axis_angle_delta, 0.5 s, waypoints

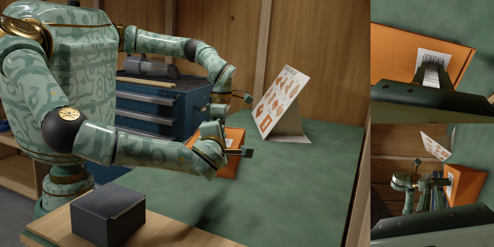R 551 -55 165, -2 100 0, 27 0 -96, 12. L 522 88 95, 3 -1 -100, 2 -100 1, 30. Base. Camera 701 -908 450, -27 92 -29, 96 29 3

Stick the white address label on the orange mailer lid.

right position: 0.1 0.0 -0.1; rotation: -0.83 0.42 -0.36 0.1
left position: 1.9 0.1 0.7; rotation: -0.57 0.81 -0.10 0.9
base: 0.0 0.0 0.0
